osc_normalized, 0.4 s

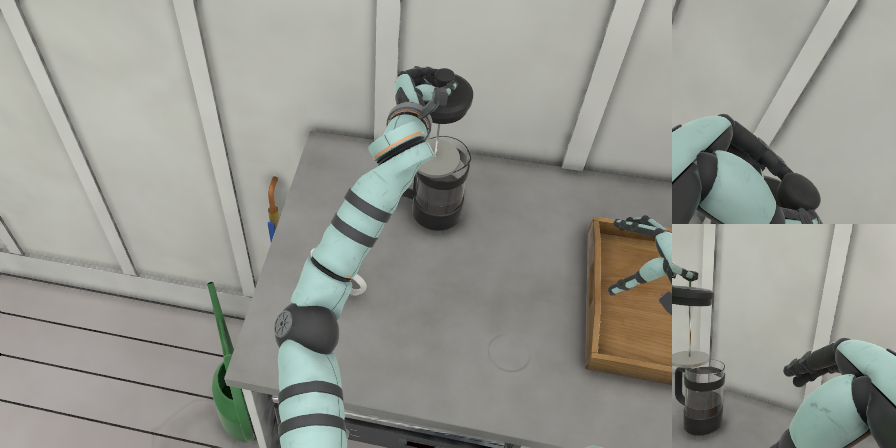R 547 -85 302, 25 67 -70, 95 -2 31, 81, tips 13 -10 103, 18 89 104, 3 90 105. L 772 208 392, 76 -60 -24, -62 -79 0, 16, tips 12 -18 105, 12 -56 105, 6 -37 55. Camera -116 155 1160, 59 16 -79, 22 -97 -3

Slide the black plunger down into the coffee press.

[0.000, -0.002, 0.000, 0.000, 0.000, 0.000, -1.00, 0.000, 0.000, 0.000, 0.000, 0.000, 0.000, 0.000, 0.000, 0.000, 0.242, -0.063, -0.052, -0.009, -0.006, 0.107, 0.97, 0.000, 0.000, 0.000, 0.000, 0.000, 0.000, 0.000, 0.000, 0.000]
